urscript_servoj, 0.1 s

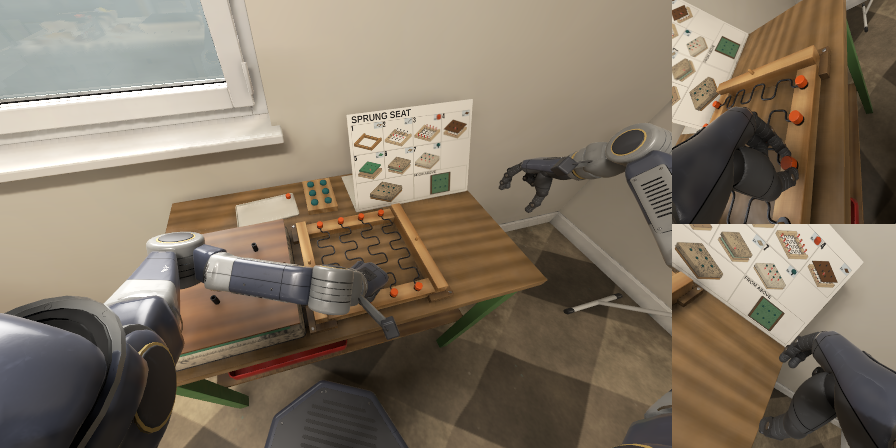R joints 48 80 -67 53 84 -68 -26, 654 -354 171, 0 0 -100, 90 43 0, 72, tips 15 3 125, 23 90 126, 6 91 126, -10 40 66, -21 39 60. L joints 30 57 -103 118 23 -76 61, 364 -17 42, 0 0 -100, -85 52 0, 5, tips 15 -33 124, 16 -60 125, 6 -46 63, -10 -43 56, -22 -42 51. Torso joints 513. Base. Head 11 50. Camera 110 14 610, 63 13 -77, 19 -98 0
servoj([0.8359, 1.3962, -1.1777, 0.9320, 1.4585, -1.1821, -0.4515]) # right
rq_move(63) # right
set_thumb([0.015, 0.003, 0.125]) # right
set_index([0.023, 0.090, 0.126]) # right
set_middle([0.006, 0.091, 0.126]) # right
set_ring([-0.010, 0.040, 0.066]) # right
set_little([-0.021, 0.039, 0.060]) # right
servoj([0.5210, 0.9951, -1.8037, 2.0570, 0.3943, -1.3264, 1.0724]) # left
rq_move(243) # left
set_thumb([0.015, -0.033, 0.124]) # left
set_index([0.016, -0.060, 0.125]) # left
set_middle([0.006, -0.046, 0.063]) # left
set_ring([-0.010, -0.043, 0.056]) # left
set_little([-0.022, -0.042, 0.051]) # left
set_torso([0.513])
set_base([0.000, 0.000, 0.0000])
set_head([0.1958, 0.8700])

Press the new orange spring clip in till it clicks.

rq_move(62) # right
set_index([0.023, 0.089, 0.126]) # right
set_ring([-0.010, 0.040, 0.065]) # right
servoj([0.5214, 0.9946, -1.8047, 2.0569, 0.3940, -1.3262, 1.0725]) # left
rq_move(255) # left
set_thumb([0.015, -0.036, 0.123]) # left
set_index([0.016, -0.057, 0.124]) # left
set_middle([0.006, -0.045, 0.063]) # left
set_ring([-0.011, -0.043, 0.056]) # left
set_little([-0.021, -0.042, 0.051]) # left
set_base([0.000, 0.000, -0.0001])
